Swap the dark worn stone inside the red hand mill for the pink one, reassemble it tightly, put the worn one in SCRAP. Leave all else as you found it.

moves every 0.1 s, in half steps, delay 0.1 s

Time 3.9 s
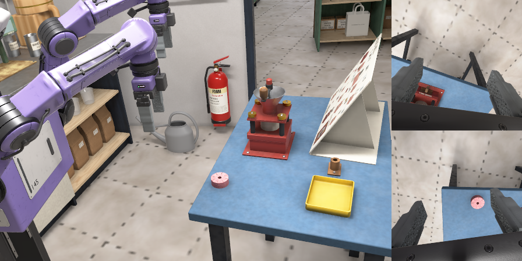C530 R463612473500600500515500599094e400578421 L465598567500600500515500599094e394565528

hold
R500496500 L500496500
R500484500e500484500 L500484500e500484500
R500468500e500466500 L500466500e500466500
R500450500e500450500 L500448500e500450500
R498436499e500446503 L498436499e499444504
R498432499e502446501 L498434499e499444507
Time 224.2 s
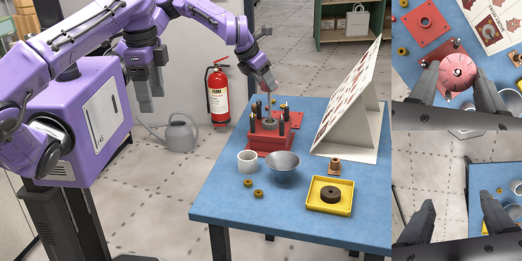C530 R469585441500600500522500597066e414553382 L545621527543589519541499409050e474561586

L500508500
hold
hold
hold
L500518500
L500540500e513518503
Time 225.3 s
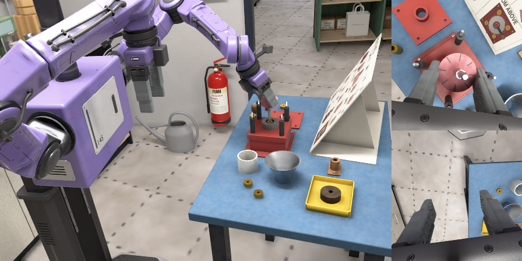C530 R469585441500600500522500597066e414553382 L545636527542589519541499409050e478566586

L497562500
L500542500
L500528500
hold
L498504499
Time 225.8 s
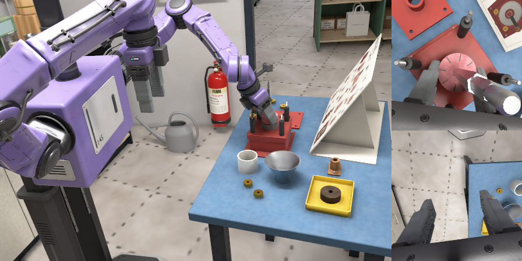C530 R469585441500600500522500597066e414553382 L545649528543589519541499409050e482570585

hold
hold
L500500500
hold
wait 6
L500500500500500500516
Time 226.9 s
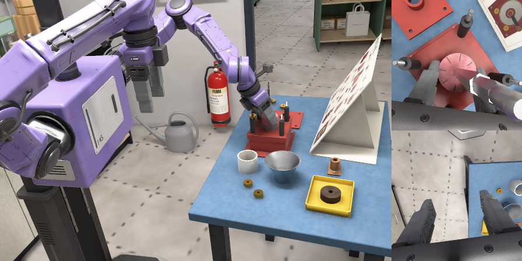C530 R469585441500600500522500597066e414553382 L545650527543589519541499409050e482571585

hold
hold
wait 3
L490482496
L479462490
L468436485
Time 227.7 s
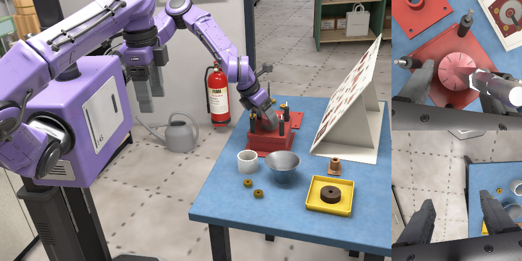C530 R469585441500600500522500597066e414553382 L544648527543589518541499409066e482570585

L459422486
L452416500500498503500e463466521
L443424522500496503500e454476537
L440444559500492503500e444496568
L440470593500492503500
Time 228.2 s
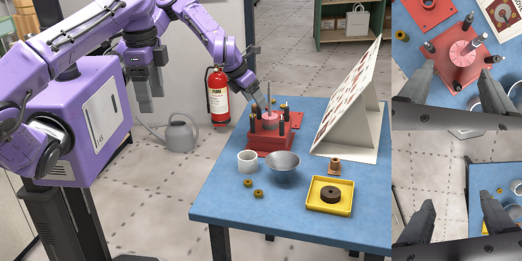C530 R469585440500600500522500597066e414553382 L534632527542589519542499409066e475563588

L448504617499490504500
L461534620499492504500
L479568612499490504500
L498590599500492503500
L514606581500490503500
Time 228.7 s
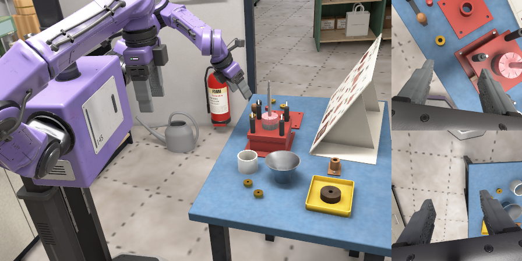C530 R469585441500600500522500598066e414553382 L526636551539590520548499412066e461574609

L523612568500492503500e496570526
L528604551500492503500e508544509
L525586535e513528501
L518554519
L509526508500498500500
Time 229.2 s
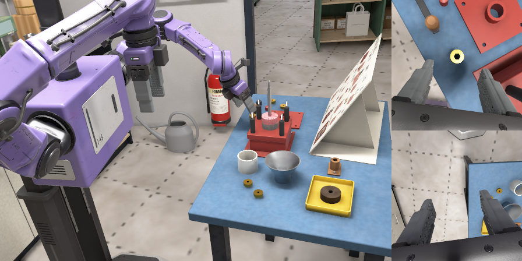C530 R469585441500600500522500597066e414553382 L531657563536591522552500415066e460587615

hold
hold
hold
L500482500
L500462500
L500432500
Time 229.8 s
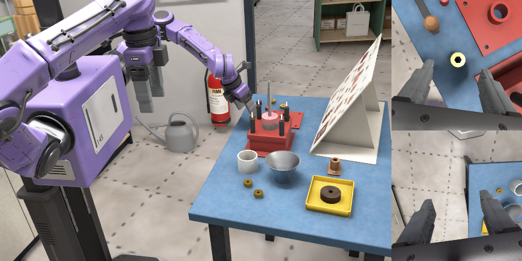C530 R469585441500600500522500597066e414553382 L531659563536591522553500415066e461587614

L498418499
L498422499
L500438500
L500464500
hold
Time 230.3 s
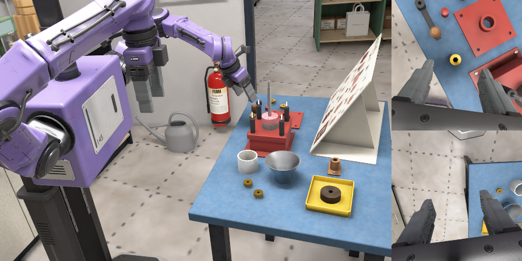C530 R469585441500600500522500597066e414553382 L531644563536591522553499415066e458584615

hold
hold
L498516499500500500474
L495534496500498500500
L494562495e511510496
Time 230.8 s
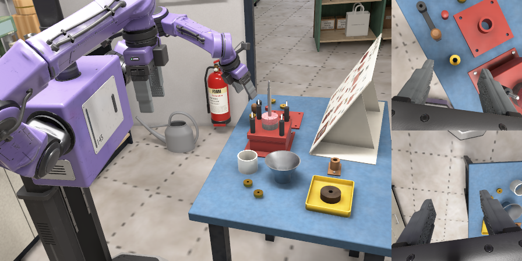C530 R469585441500600500522500597066e414553382 L531643563536591522553499415066e458584615

L495578496500496500500e517512493
L500580500e519516493
L506566502e517512493
L507540504
hold
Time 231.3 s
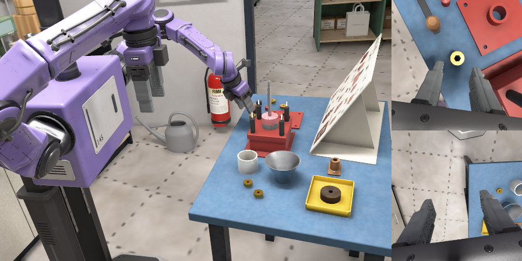C530 R469585441500600500522500597066e414553382 L531658563535591523555500416040e461586614

hold
hold
hold
hold
L508520507500504500500
L516542512500506500500
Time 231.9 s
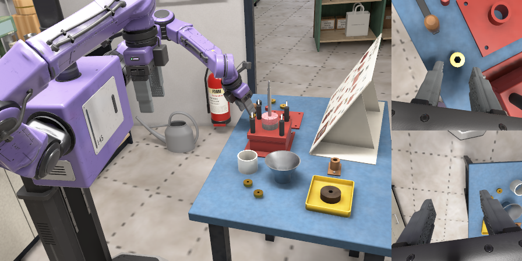C530 R469585441500600500522500597066e414553382 L532659563535591523555500416040e461586614

L521556516500508500500
L521554513
L515536507501504498500
hold
hold
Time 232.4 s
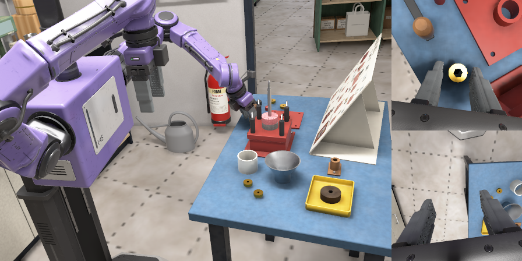C530 R469585441500600500522500597066e414553382 L535669566536591521551500414040e464588612

hold
hold
L502500501500500500460
hold
L500500500
hold
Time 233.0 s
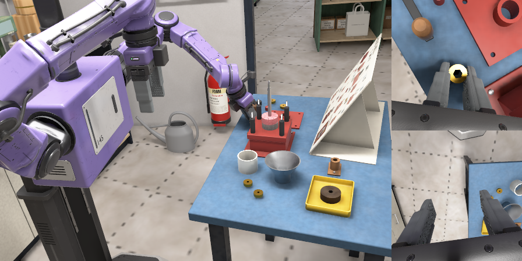C530 R469585441500600500522500597066e414553382 L536669566537590522551500414023e464588612

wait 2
L500480500
L500456497500502500500
L504422490500512500500
L504398480500522500500e474494515
L509384465500528500500e483486507
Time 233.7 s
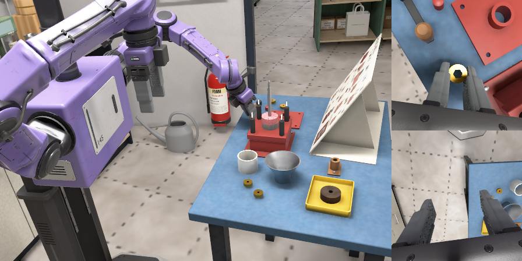C530 R469585441500600500522500597066e414553382 L536663565537591521549500413023e462587613

L511380454500530500500
L515382444500532500500
L516384439500532500500
L515386434500534500500
L516390429500532500500
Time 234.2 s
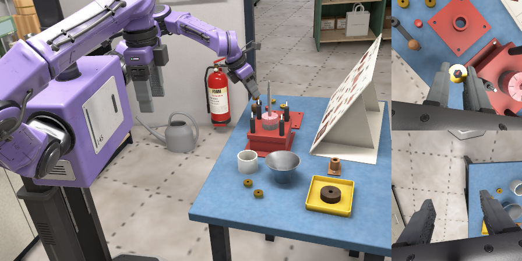C530 R469585441500600500522500597066e414553382 L538638556541591512528500404023e461581612

L519392426500532500500
L519396424500532500500e522450456
L520400419498532499500
L520410419498532499500
L516434427498526499500
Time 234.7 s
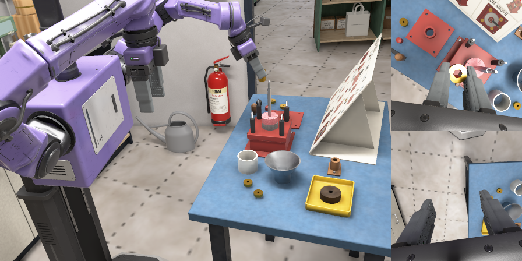C530 R469585441500600500522500597066e414553382 L542615540542591502504500400023e465568603

L513462440500520500500
L509500463500512500500
L506526481500508500500
L502528494
hold
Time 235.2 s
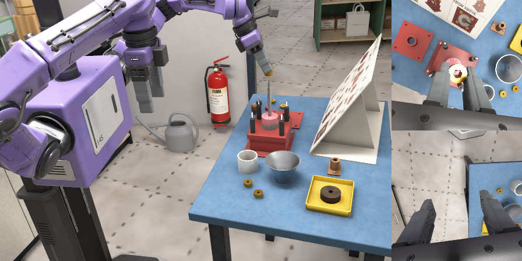C530 R469585440500600500522500597066e414553382 L545608528542591496490500401023e469564595

hold
hold
hold
L500502500500502500500
L499504502500504497500
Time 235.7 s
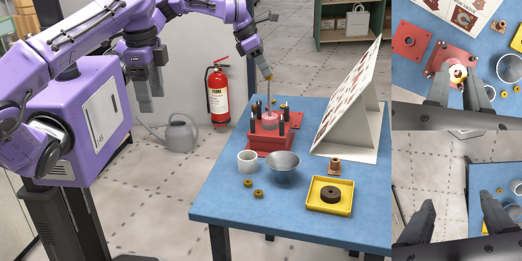C530 R469585441500600500522500597066e414553382 L545610527542591495489500401023e470564596

L499508502
L499510502
L500512500
L500514500
L500514500
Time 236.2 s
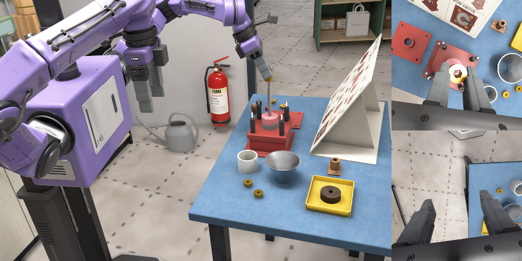C530 R469585441500600500522500597066e414553382 L545612528543590494487500401023e470565597

L498514499
L498512499
L500512500
L500512500
L500514500
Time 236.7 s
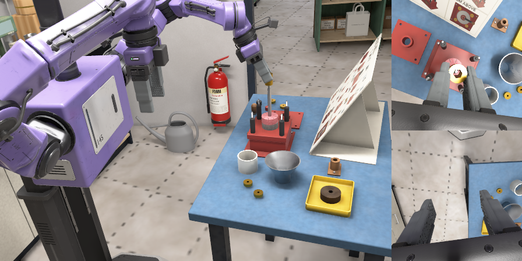C530 R469585441500600500522500597066e414553382 L545615528543590494487500401023e470566597

L498514499
L499512502
L499512502
L500512500
L500512500
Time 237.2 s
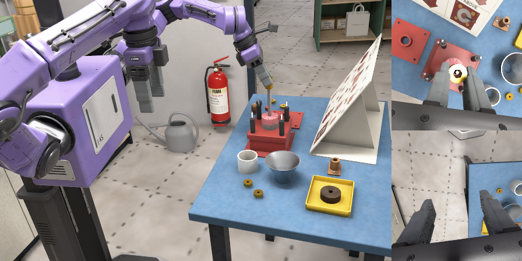C530 R469585441500600500522500597066e414553382 L545618528543590494487500401023e470567597

L500512500e506510502
hold
hold
L498500499
hold
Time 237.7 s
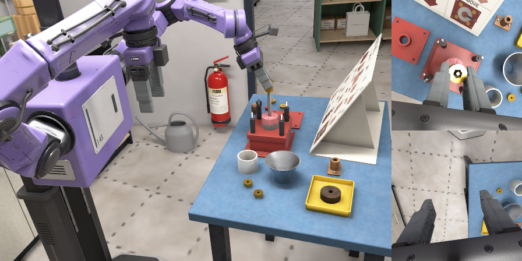C530 R469585441500600500522500597066e414553382 L545620528543590494487500401023e471568598

hold
L500522500
L500546500
L500576500
L500588500
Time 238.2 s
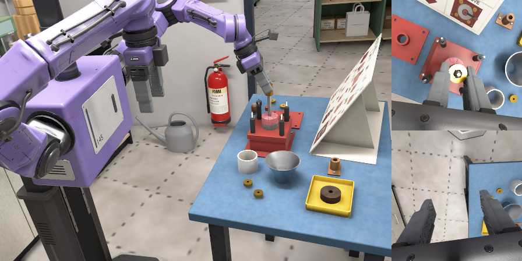C530 R469585441500600500522500597066e414553382 L545625528543590495487500401023e471569598

L499586502
L499574502
L499552502e510522501
L498534499
L498516499
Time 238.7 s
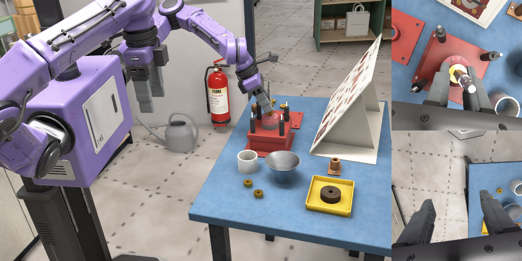C530 R469585441500600500522500597066e414553382 L545641528543590494487500401023e474574598

hold
hold
hold
L500504500500502503517
hold
hold
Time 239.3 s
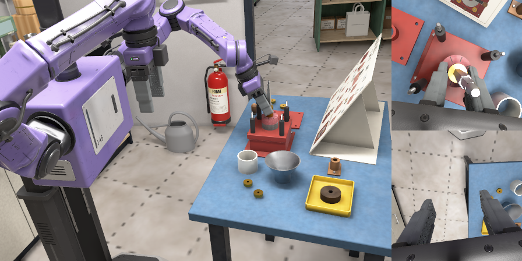C530 R469585441500600500522500597066e414553382 L545643528542590494487500401040e475575598

hold
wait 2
L490480502500498500532
L480460501
L469436502500500500500
L459428499501502498500
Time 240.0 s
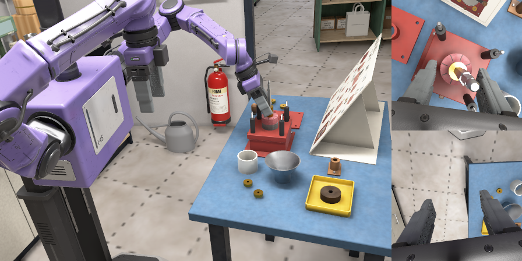C530 R469585441500600500522500597066e414553382 L544640528542591494487500401072e474574599

L443440480500506497500
L428462458500510497500e485484505
L417494433500514497500
L414520419500516497500
L419546411500518497500
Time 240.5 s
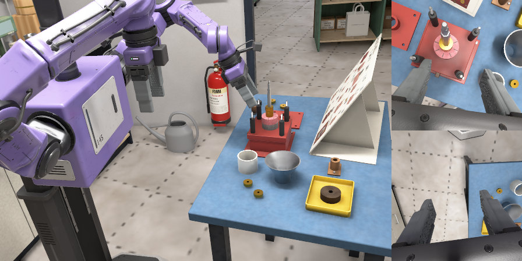C530 R469585441500600500522500597066e414553382 L531630522544590492482500402072e469570601

L427564407498518499500
L444582412498518499500e549494434
L463592420498516499500e556508432
L486590440498514499500
L504576459498512499500
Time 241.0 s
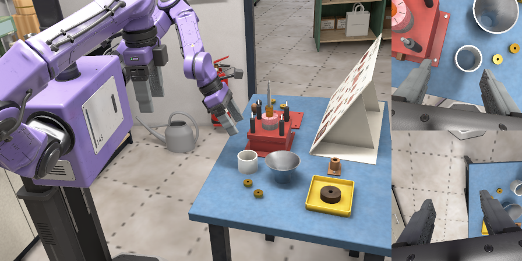C530 R469585441500600500522500597066e414553382 L517643503544589487470501405072e477566588

L510548479
hold
hold
hold
hold
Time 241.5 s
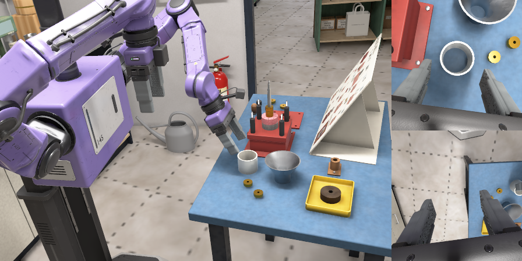C530 R469585441500600500522500597066e414553382 L517653498544588484465500406072e483569582

L507514498
L512526495
L519542493
L525548490
L524548491
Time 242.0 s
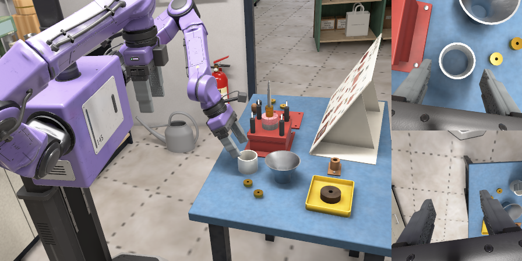C530 R469585441500600500522500597066e414553382 L519657497544588484465500406072e484571580

L519538493498500499500e518526489
L511524496
hold
hold
hold
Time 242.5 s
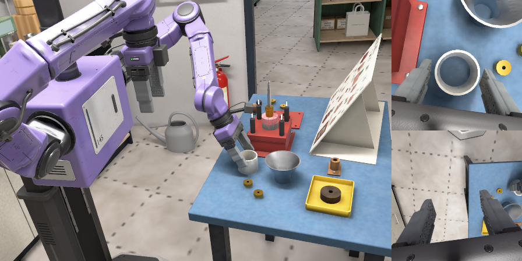C530 R469585441500600500522500597066e414553382 L523665496544588484465500406072e488575578

L498498499500500500460
L500498500500500500460
L500500500500500500460
hold
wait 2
L500500500500500500490
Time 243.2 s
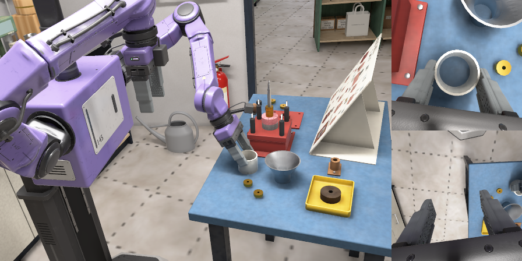C530 R469585441500600500522500597066e414553382 L523665496544588483465500406059e488575578

L500500500500500500490
L500500500500500500490
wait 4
L500476500
L499452502500498500500
L503414505500490500500
L507392514500482500500e464452519
L514374523500476500500e459450525
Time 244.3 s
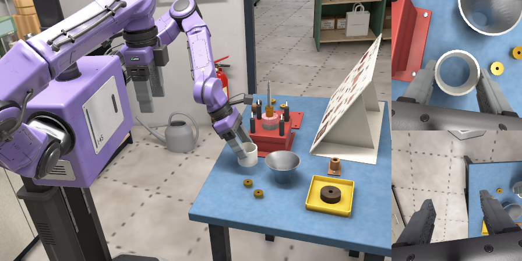C530 R469585441500600500522500597066e414553382 L523655496545588485468500405059e486572579

L522370533500476500500e457456528
L528372541502474501500e455458527
L533374547502474501500
L536376553502474501500
L541378557500474500500
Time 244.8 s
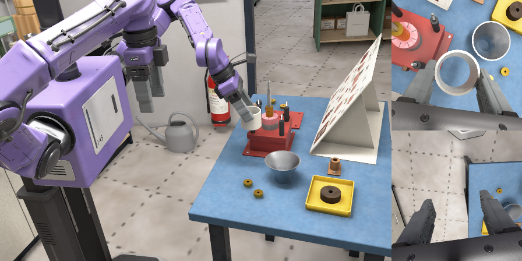C530 R469585441500600500522500597066e414553382 L528628504546588493486500401059e476562585

L545384564500474500500
L550390567500474500500e473482513
L553400573501474498500e481486510
L553412573501474498500e485492508
L547446568501478498500
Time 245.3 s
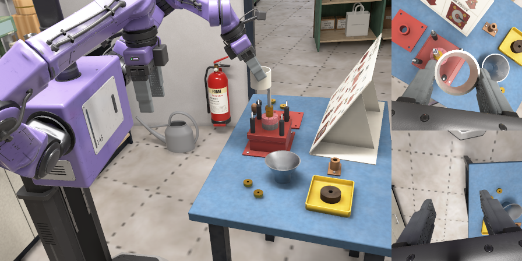C530 R469585441500600500522500597066e414553382 L538604518547588502505499400059e469557588

L538484554500484500500
L525524535500488500500
L513544519500492500500
L505540507
L500522500
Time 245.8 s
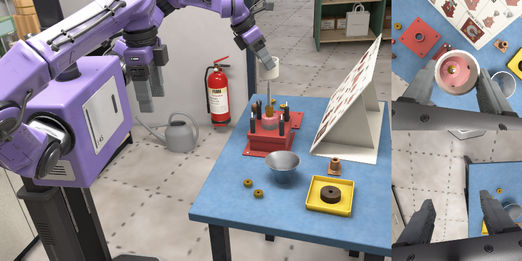C530 R469585441500600500522500597066e414553382 L545604528546588507516500401059e468558590

hold
hold
hold
L500516500
L500536500
L500560500
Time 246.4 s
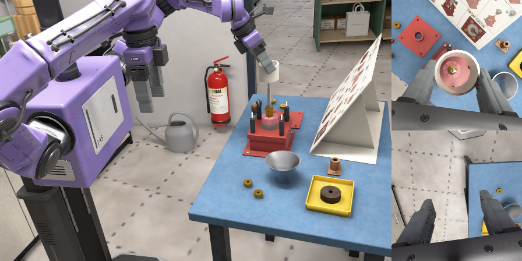C530 R469585441500600500522500597066e414553382 L545606527546588507516500401059e469559591

L499572502
L500582500e518524507
L500584500e519526506
L498586499e520528504
L498582499e519526503
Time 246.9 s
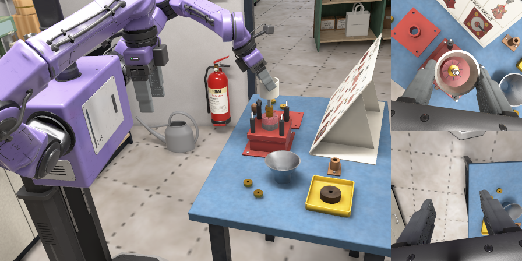C530 R469585441500600500522500597066e414553382 L545621528546588507516500401059e472563592

L499570502
L499556502
L500534500
hold
hold
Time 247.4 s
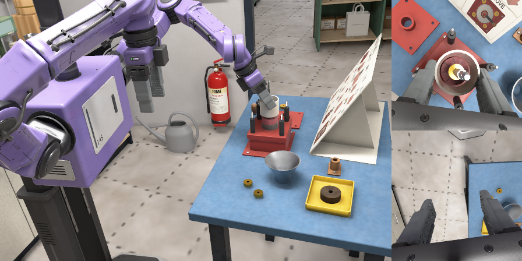C530 R469585441500600500522500597066e414553382 L545636528546588507516500401059e475567592

hold
hold
L499502502501500498500
L499504502
L500508500
L500510500
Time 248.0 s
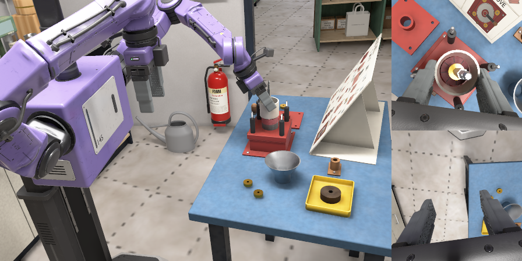C530 R469585441500600500522500597066e414553382 L545637528547588507516500401059e475567592

L500512500
L500514500
L500514500
L500514500
L500512500
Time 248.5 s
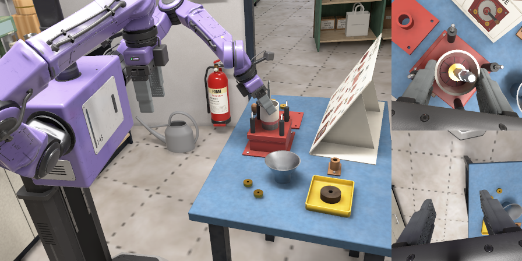C530 R469585441500600500522500597066e414553382 L545640528547588508516500401059e476568592

L500512500
L498512499
L498514499
L500514500
L500514500
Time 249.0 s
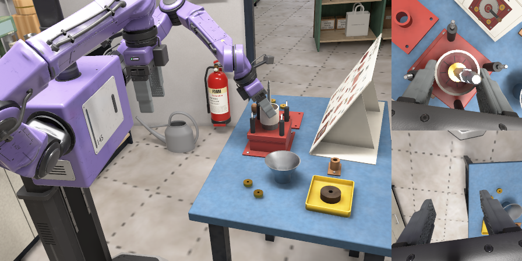C530 R469585441500600500522500597066e414553382 L545643528547588508516500401059e477568591

L500512500
L499512502
L499512502
L500514500
L500514500
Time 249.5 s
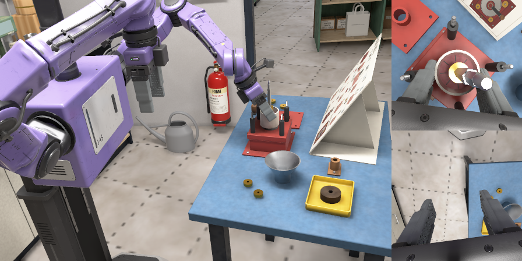C530 R469585441500600500522500597066e414553382 L545645528547588508516500401059e477569591

L500514500e507510498
L500514500e506510500
L500512500e506508500
Le504504498
L500500500
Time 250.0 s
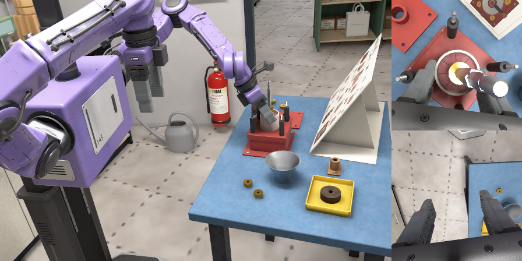C530 R469585441500600500522500597066e414553382 L545648528547588508516500401059e478571591

hold
hold
hold
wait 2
L500500500502500501513
hold
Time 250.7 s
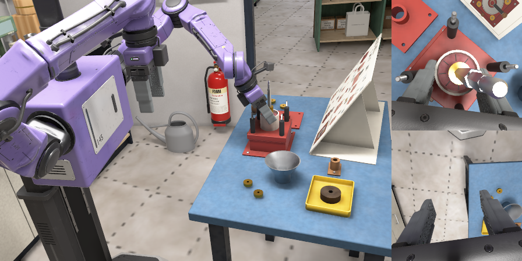C530 R469585441500600500522500597066e414553382 L545648528547588508516500401059e478571591

hold
hold
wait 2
L490480499
L479460497
L466436494
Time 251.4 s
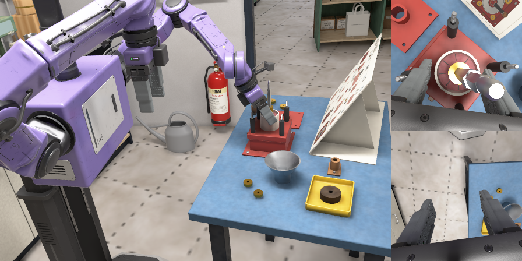C530 R469585441500600500522500597066e414553382 L545648528546588508516501401072e478570591

L457422494
L455404503
L456394517500500503500e450478533
L469398545499500504500
L486414570499500507500
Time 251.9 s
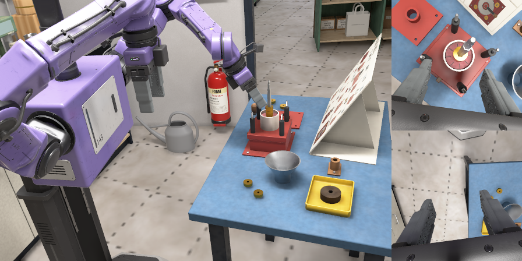C530 R469585441500600500522500597066e414553382 L536630528547588508516500401072e470564595

L512450596
L533486608500500506500
L551526608500498506500
L559556599500498506500
L564580582499498504500e509556524
